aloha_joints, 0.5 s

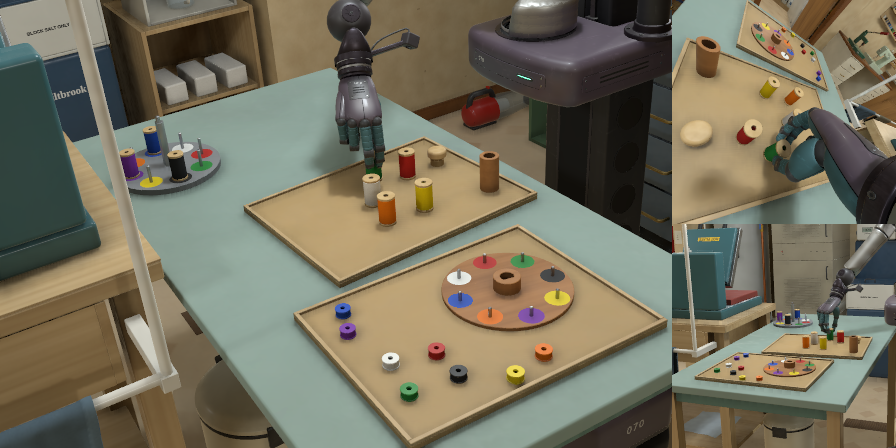R joints 69 54 53 124 -10 20 -84, 396 -25 834, 0 0 -100, 45 89 0, 22, tips 15 29 124, 24 66 125, 6 66 125, -10 40 64, -21 39 58. Torso joints 675. Base. Camera 1058 1156 1501, -38 -77 -51, -87 49 -10
[1.212, 0.942, 0.928, 2.158, -0.179, 0.352, -1.464, 0.22, 0.015, 0.029, 0.124, 0.024, 0.066, 0.125, 0.006, 0.066, 0.125, -0.010, 0.040, 0.064, -0.021, 0.039, 0.058, 0.675, 0.000, 0.000, 0.000]

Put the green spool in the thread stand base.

[1.267, 0.879, 1.009, 2.143, -0.148, 0.441, -1.456, 0.06, 0.017, 0.044, 0.120, 0.023, 0.058, 0.122, 0.005, 0.059, 0.123, -0.009, 0.040, 0.058, -0.021, 0.039, 0.054, 0.676, 0.000, 0.000, 0.000]
